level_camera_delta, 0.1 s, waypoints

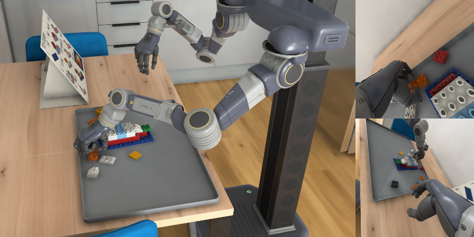R -96 766 1554, 0 100 0, -51 0 -86, 36, tips 15 21 124, 23 73 126, 6 72 126, -10 40 66, -21 39 60. L -269 893 1165, 0 100 0, 98 0 21, 16, tips 17 -25 106, 17 -69 108, 6 -43 74, -10 -40 66, -21 -39 60. Base. Camera 907, 1 54 84, 100 -2 0

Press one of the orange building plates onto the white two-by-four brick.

R500500500500500500499t500500500i500500500m500500500r500500500l500500500 L500507500500499500500t500500500i500500500m500500500r500500500l501500499 B500500500
